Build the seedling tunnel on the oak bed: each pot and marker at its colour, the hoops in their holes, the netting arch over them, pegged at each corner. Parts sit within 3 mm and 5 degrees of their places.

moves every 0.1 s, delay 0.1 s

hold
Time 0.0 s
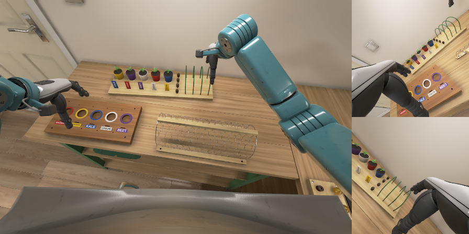C558 R532599364500600500502500600096t515488623i521606624m504606625e577579290 L423593314500600500498500400096t515512623i524395624m506394625e388590245 E502558

hold
Li501500500
Li502500500m501500500
Lm502500500
Li502500500
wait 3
R501499500 Li500502501
R505493498 Lt500495501i500509501m500506500e497497500
R511485495 L500499500t500489501i500514501m500512500e494494500
R519476493 Lt500489501i500512500m500512500e495495500
R524469491 Lt500487500i500510499m500512500
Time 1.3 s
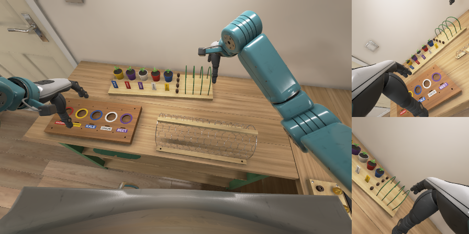C558 R534596363500600500502500600096t515488623i521606624m504606625e579578290 L422593314500600500498500400091t515507624i524404626m506399625e386589245 E502558

R527465489 Lt500488500i500511500m500512500
R528464489 Lt500488500i500512500m500512500
R529463489 Lt500487500i500513500m500512500
R529463489 Lt500489500i500512500m500512500
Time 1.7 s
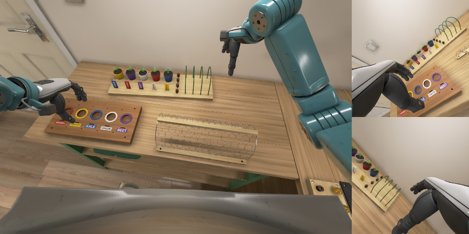C558 R545582359500600500502500600096t515488623i521606624m504606625e586574290 L423592314500600500498500400062t515492624i524417625m506414625e386588245 E502558

R528463489e522478500 Lt500490500i500512500m500512500
R528463489e531468498 Lt500491500i500512500m500512500
R528463489e535462495 Lt500491500i500505500m500512500
R528464489e534460492 Lt500490500i500505500m500505500
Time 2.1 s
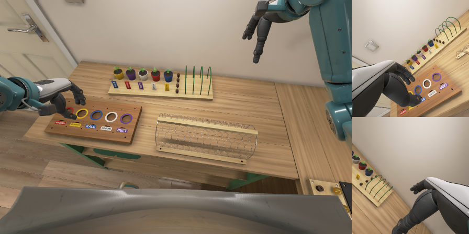C558 R557566354500600500502500600096t515488623i521606624m504606625e597564290 L423593314500600500498500400035t515480624i524432625m506429625e386588244 E502558

R528463489e532460488 Lt500491500i500503500m500505500
R528464489e530459485 Lt500493498i499506499m500504498
R527465489e525463484 Lt500499500i500502500m500502500
R526468490e519469485 Lt500496499i500502499m500502499
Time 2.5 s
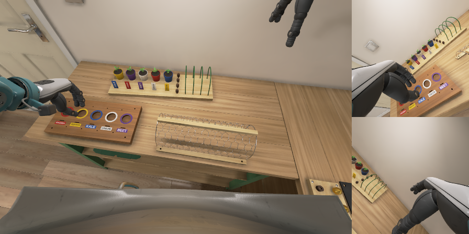C558 R569550350500600500502500600096t515488623i521606624m504606625e610547286 L423593314500600500498500400018t515470624i524438625m506437625e386588245 E502558

R520475493e511480490 Lt501486496i499506498m500506498
R513483495 Lt500501500i500499500m501500500
R506492498 Lt501493498i500503499m500503499
Lt499507503i501496502m500497502
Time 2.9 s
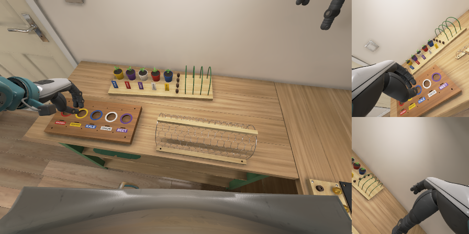C558 R578539346500600500502500600096t515488623i521606624m504606625e616537281 L422593314500600500498500400005t516461622i523442624m506441624e386588245 E502558

R500500500
Li500497501
hold
L501500501t500501500
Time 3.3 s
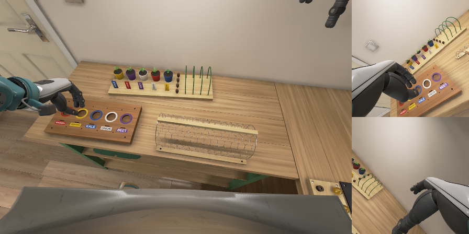C558 R578539346500600500502500600096t515488623i521606624m504606625e616537281 L422593314500600500498500400014t515468625i524438626m506438625e386588245 E502558

L504501504499502499500
L509503507499503497500
L514505510498505496500e502500510
L519505513498507495500e502498514
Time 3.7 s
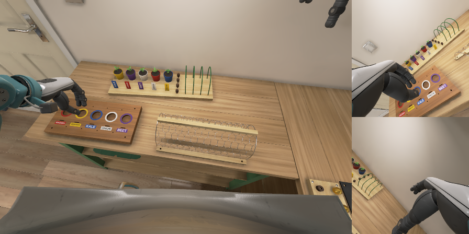C558 R578539346500600500502500600096t515488623i521606624m504606625e616537281 L424593316502600499496499400015t515468625i524438625m506438625e387589246 E502558

L523506516497508494500e504498518
L527507518497509493500e506498521
L532507520496510493500e506496524
L535507521496511493500e507494528
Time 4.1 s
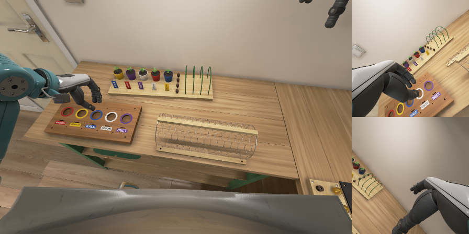C558 R578539346500600500502500600096t515488623i521606624m504606625e616537281 L434596322510599494484496401016t515469625i524438625m506438625e388588254 E502558

L537507521495511493500e508492529
L538508521495511493500e508489531
L538508522495511494500e508485532
L536509522494510495500e508482532
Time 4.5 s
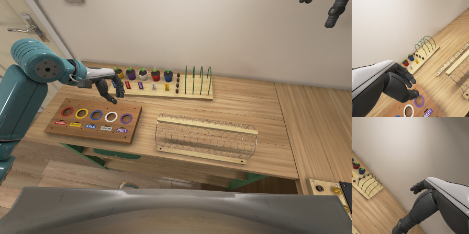C558 R578539346500600500502500600096t515488623i521606624m504606625e616537281 L450599331517597484468491406016t515469625i524438625m506438625e391584267 E502558

L532509523495509496500e509478532
L527509524495507498500e508475531
L521509526496504499500e508472531
L513508529497501501500e508469529
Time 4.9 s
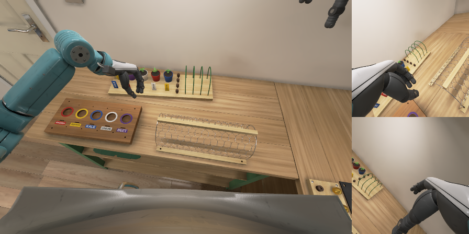C558 R578539346500600500502500600096t515488623i521606624m504606625e616537281 L465603342519594473454484413016t515469625i524438625m506438625e396572285 E502558

L504506532498499503500e508466526
L495503536500497504500e508464523
L486500538502494504500e506464519
L477499538503492505500e504464515
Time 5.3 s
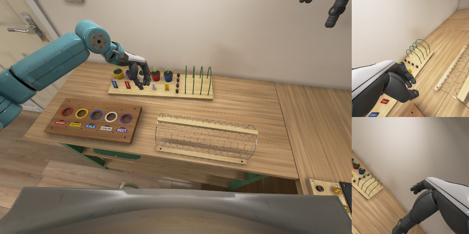C558 R578539346500600500502500600096t515488623i521606624m504606625e616537281 L466606354516594470456480413016t515469625i524438625m506438625e399561293 E502558

L469500535504492506500e501467510
L463500533505492506500e499471505
L458497531506491506500e498473503
L456493530507491505500e497474501
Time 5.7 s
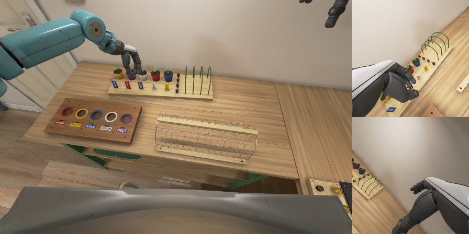C558 R578539346500600500502500600096t515488623i521606624m504606625e616537281 L454605369511597476468481407016t515469625i524438625m506438625e400547298 E502558

L455489528508491505500e497476501
L455486526508491505500e497480500
L458484523508492505500e497481498
L462484519507493505500e498484498
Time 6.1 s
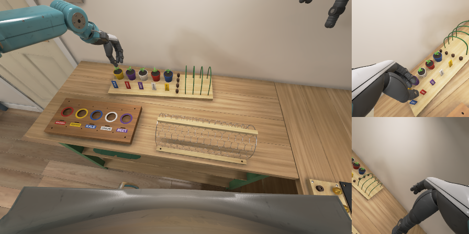C558 R578539346500600500502500600096t515488623i521606624m504606625e616537281 L434601382506599488482489402016t515469625i524438625m506438625e399537298 E502558

L467484516506493504500e499487499
L473487512505495503500e499489499
L481490509504496502500e499493499
L488493505503498502500e499495500
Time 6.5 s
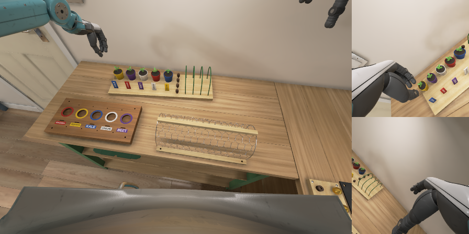C558 R578539346500600500502500600096t515488623i521606624m504606625e616537281 L419595389502600497492498400016t515469625i524438625m506438625e398531298 E502558

hold
L499500500
hold
hold
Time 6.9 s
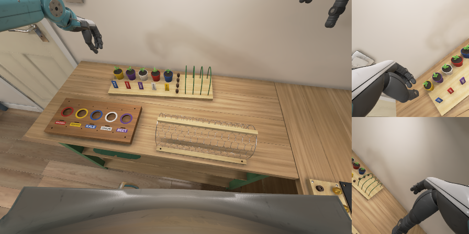C558 R578539346500600500502500600096t515488623i521606624m504606625e616537281 L416593390500600500493500400016t515469625i524438625m506438625e398529297 E502558

hold
R500503500e499505501 L500503500e497510500
R500510501e497515504 L500511500e494527499
R500519501e497524506 L499520500e493540499
R499525501e498529505 L500526501e494545499
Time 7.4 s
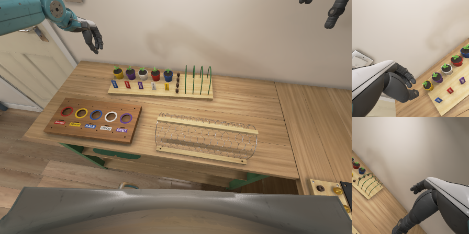C558 R578539346500600500502500600096t515488623i521606624m504606625e615539282 L416594390500600500493500400016t515469625i524438625m506438625e397533297 E502558

R500524501e498527506 L500524501e495540500
R500521501e498525506 L500520500e496535500
R500517500e498522506 L500517500500500500500e497530501
R500517499e499522506 L500518500e497530501
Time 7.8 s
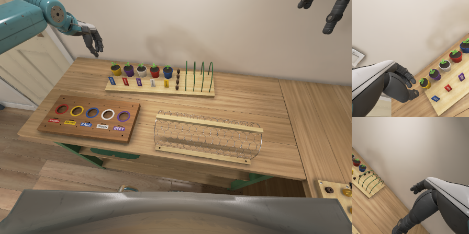C558 R578541344500600500502500600096t515488623i521606624m504606625e615542282 L416596388500600500493500400016t515469625i524438625m506438625e395542294 E502558

R500519500e499524506 L500520500e497535501
R500520500e498525507 L500520500e498538500
R500515499e497522508 L500514500e498536501
Re497514508 L500505499e500528501
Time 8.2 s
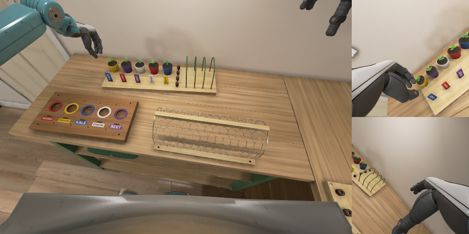C558 R578541341500600500502500600096t515488623i521606624m504606625e614544281 L416595385500600500493500400016t515469625i524438625m506438625e394548292 E502558

Le501514500
R500499499
hold
hold
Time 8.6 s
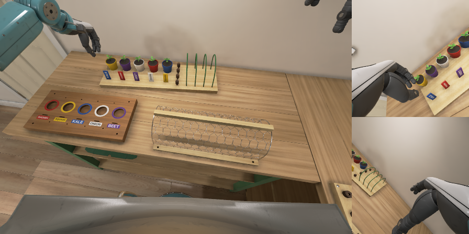C558 R578538340500600500502500600096t515488623i521606624m504606625e613543282 L416592384500600500493500400016t515469625i524438625m506438625e394551291 E502558

L500510501
L500520500
L500530500
L500535500500499500500
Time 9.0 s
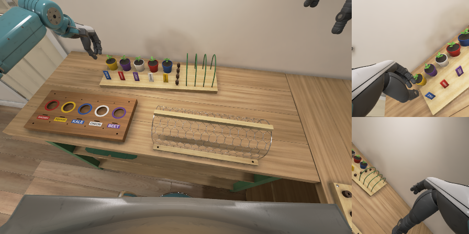C558 R578538340500600500502500600096t515488623i521606624m504606625e613543282 L416596384500600500493500400016t515469625i524438625m506438625e394553291 E502558

L500530500
L500521500
L500511500
hold
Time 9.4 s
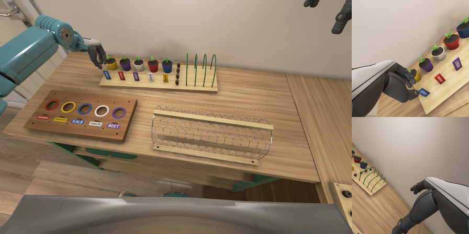C558 R578538340500600500502500600096t515488623i521606624m504606625e613543282 L416608384500600500494500400016t515469625i524438625m506438625e396558290 E502558

hold
hold
hold
L501506501
L501513501
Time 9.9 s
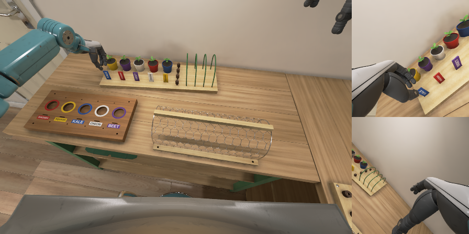C558 R578538340500600500502500600096t515488623i521606624m504606625e613543282 L416610384500600500494500400016t515469625i524438625m506438625e396559290 E502558

L501517501
L500516501
L500514500
L500512500
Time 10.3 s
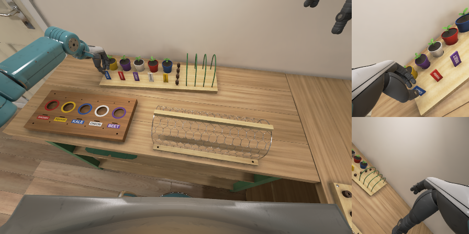C558 R578538340500600500502500600096t515488623i521606624m504606625e613543282 L416616385500600500494500400016t515469625i524438625m506438625e398561290 E502558

L500507500
hold
L500500500
hold
Lt500496500i500502500m500503500
Lt500494500i500505500m500505500
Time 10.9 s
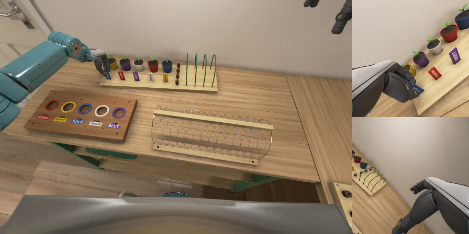C558 R578538340500600500502500600096t515488623i521606624m504606625e613543282 L416619385500600500494500400015t515469625i524438625m506438625e399562290 E502558

Lt500494500m500505500
Lt500494500i500505500m500505500
Lt500494500i500505500m500505500
Lt500495500i500505500m500505500
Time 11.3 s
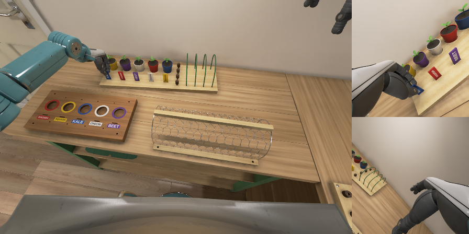C558 R578538340500600500502500600096t515488623i521606624m504606625e613543282 L416619384500600500494500400003t515462625i524444625m506444626e399562290 E502558

Lt500498500i500506500m500505500
Lt501494498i500502499m500502499
L500499500m500501498
L500493500
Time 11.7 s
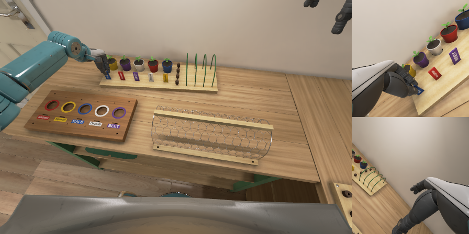C558 R578539340500600500502500600096t515488623i521606624m504606625e613543282 L416619385500600500494500400000t515461625i524447626m506447626e399562290 E502558

L500486499i499501499
L499484493
L496486484501500499500
L492490471501501499500
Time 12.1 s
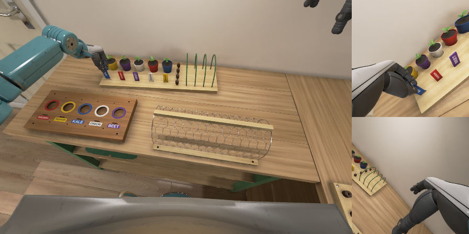C558 R578539340500600500502500600096t515488623i521606624m504606625e613543282 L416612381500600501494501400000t515460625i524445626m506445625e393561287 E502558

L488493460501501500500e462495466
L487496453501501500500e461492460
L487499450501501499500e464490457
L487499449501501499500
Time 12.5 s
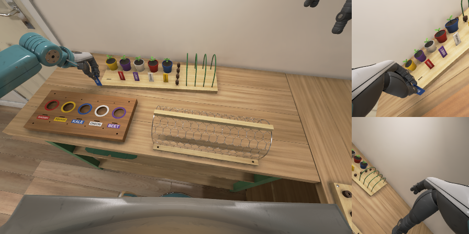C558 R578538340500600500502500600096t515488623i521606624m504606625e613544282 L411610365500600503493503400000t515460625i524445626m506445625e382559276 E502558

L487500449501501500500
L487500450501502500500
L487500450
L487500452501501499500
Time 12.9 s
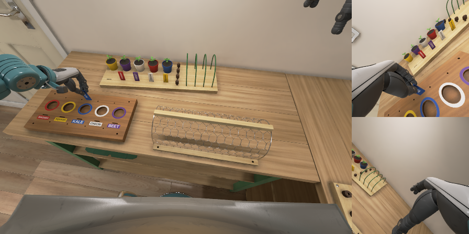C558 R578539340500600500502500600096t515488623i521606624m504606625e613544282 L406610344500600505491505401000t515460625i524445626m506445625e369552257 E502558

L489500457
L492500468
L494500480500501500500
L497500490
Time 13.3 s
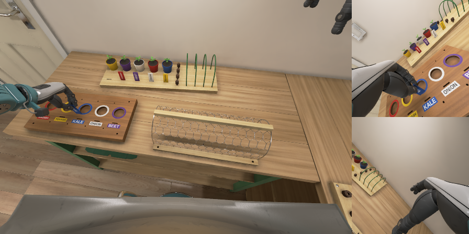C558 R578539340500600500502500600096t515488623i521606624m504606625e613544282 L402610328501600506490506401000t515460625i524445626m506445625e364540242 E502558

hold
hold
hold
hold
L501506498498503500500
